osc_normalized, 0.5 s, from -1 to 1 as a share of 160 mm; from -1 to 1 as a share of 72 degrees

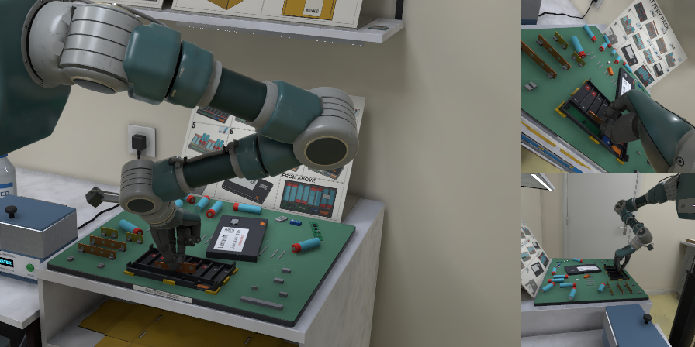R 319 -140 42, 7 -14 -99, 99 11 5, 0, tips 16 40 124, 23 52 125, 7 50 124, -10 43 55, -22 42 51. Base. Camera -780 -726 677, 88 34 -34, 37 -93 4

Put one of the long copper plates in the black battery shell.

[0.001, -0.011, -0.036, 0.098, 0.004, -0.014, 1.00, 0.000, 0.000, 0.000, 0.000, 0.000, 0.000, 0.000, 0.000, 0.000, 0.000, 0.000, 0.000, 0.000, 0.000, 0.000, 0.000, 0.000, 0.000]
